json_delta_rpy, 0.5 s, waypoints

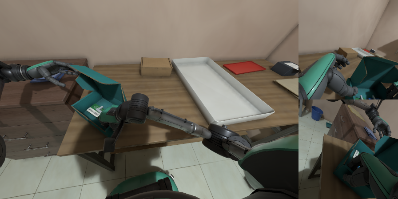R 362 69 875, 5 8 -100, 60 79 9, 4, tips 16 38 124, 20 58 125, 4 56 125, -13 54 122, -28 54 109. L 594 228 989, -42 -79 -44, -80 55 -24, 71, tips 15 -4 124, 21 -89 126, 4 -90 125, -13 -89 122, -27 -90 109. Base. Head -14 40. Camera 146 -21 1271, 64 -19 -75, -24 -97 4

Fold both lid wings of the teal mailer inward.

{"right": {"position": {"x": 44.6, "y": -62.8, "z": 0.0}, "rotation": {"roll": 0.3, "pitch": -0.2, "yaw": 16.5}, "grip": 0.00, "thumb": {"thumb_x": 1.3, "thumb_y": 22.6, "thumb_z": -9.4}, "index": {"index_x": -0.3, "index_y": -12.1, "index_z": -4.8}, "middle": {"middle_x": -0.1, "middle_y": -6.3, "middle_z": -3.5}, "ring": {"ring_x": 0.8, "ring_y": -3.7, "ring_z": -1.1}, "little": {"little_x": -0.5, "little_y": 0.1, "little_z": 0.0}}, "left": {"position": {"x": -1.7, "y": -1.3, "z": 0.7}, "rotation": {"roll": 0.0, "pitch": 1.1, "yaw": 1.8}, "grip": 0.62, "thumb": {"thumb_x": 0.0, "thumb_y": -6.9, "thumb_z": 0.0}, "index": {"index_x": -0.5, "index_y": 1.2, "index_z": 0.1}, "middle": {"middle_x": 0.0, "middle_y": 3.2, "middle_z": 0.0}, "ring": {"ring_x": 0.0, "ring_y": 0.8, "ring_z": 0.0}, "little": {"little_x": -0.2, "little_y": 0.1, "little_z": 0.1}}, "base": {"forward": 0.1, "left": -0.1, "turn_left": 0.0}, "head": {"pan": -0.2, "tilt": -0.1}}
